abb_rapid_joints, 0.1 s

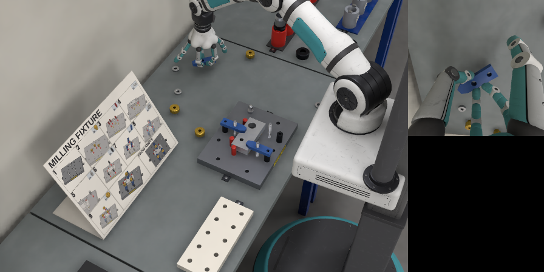R joints 24 62 68 1 50 -157, 668 -271 48, 0 1 -100, -67 74 1, 23, tips 0 -19 146, 89 -29 145, 11 16 145, -11 16 145, -95 -31 143. Torso joints 772. Base. Camera -65 1157 1497, 30 -58 -76, -90 -44 -2
MoveAbsJ [24.3,61.6,68.4,0.6,49.9,-157.0], vmax, fine, tool0;
g_MoveTo 23.2;
Set_thumb [0.0,-19.4,145.9];
Set_index [89.3,-28.6,144.9];
Set_middle [10.8,16.4,145.3];
Set_ring [-11.1,16.3,144.9];
Set_little [-95.0,-30.9,143.2];
Set_torso [771.8];
Set_base [0.0,0.0,0.0];

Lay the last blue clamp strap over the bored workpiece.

MoveAbsJ [24.4,61.0,69.3,0.7,49.6,-157.2], vmax, fine, tool0;
g_MoveTo 8.6;
Set_thumb [0.0,1.8,132.3];
Set_index [89.5,-28.5,144.8];
Set_middle [5.8,-1.6,135.3];
Set_ring [-5.7,-0.5,135.8];
Set_little [-100.6,-33.0,139.3];
Set_base [-17.2,1.1,0.0];
